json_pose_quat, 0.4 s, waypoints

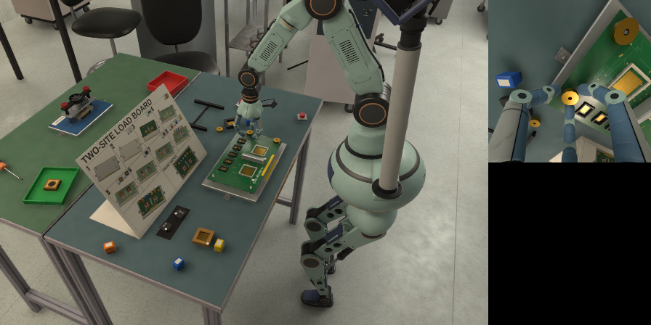R 382 -27 48, 0 0 -100, 9 100 0, 32, tips 0 -24 146, 21 12 146, -21 12 146. Base. Camera 160 1122 987, 15 -71 -68, -98 -21 1
{"arm": {"position": [0.382, -0.027, 0.048], "rotation": [0.001, 0.046, 0.999, 0.000], "gripper": 0.032, "thumb": [0.000, -0.024, 0.146], "index": [0.021, 0.012, 0.146], "middle": [-0.021, 0.012, 0.146]}, "base": [0.000, 0.000, 0.000]}

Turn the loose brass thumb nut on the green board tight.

{"arm": {"rotation": [0.000, -0.414, 0.910, 0.001], "gripper": 0.025, "thumb": [0.000, -0.020, 0.146], "index": [0.017, 0.010, 0.146], "middle": [-0.017, 0.010, 0.146]}}
